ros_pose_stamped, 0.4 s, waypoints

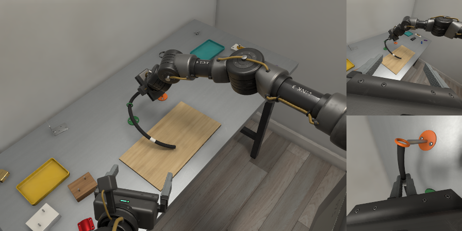R 836 -340 882, 64 -16 -75, -75 7 -66, 11. L 476 45 1135, 40 -83 -39, -90 -43 -1, 110. Camera 220 241 1688, 41 -51 -76, -81 -59 -4
right_pose: {position: {x: 0.8362, y: -0.3396, z: 0.8821}, orientation: {x: -0.617, y: 0.702, z: -0.293, w: 0.202}}
right_gripper: {position: 0.0113}
left_pose: {position: {x: 0.4764, y: 0.0448, z: 1.1353}, orientation: {x: 0.703, y: -0.449, z: 0.468, w: 0.291}}
left_gripper: {position: 0.1100}

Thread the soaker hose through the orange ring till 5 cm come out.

right_pose: {position: {x: 0.8278, y: -0.3556, z: 0.8867}, orientation: {x: -0.586, y: 0.729, z: -0.289, w: 0.206}}
right_gripper: {position: 0.0003}
left_pose: {position: {x: 0.4762, y: 0.0450, z: 1.1354}, orientation: {x: 0.703, y: -0.449, z: 0.468, w: 0.291}}
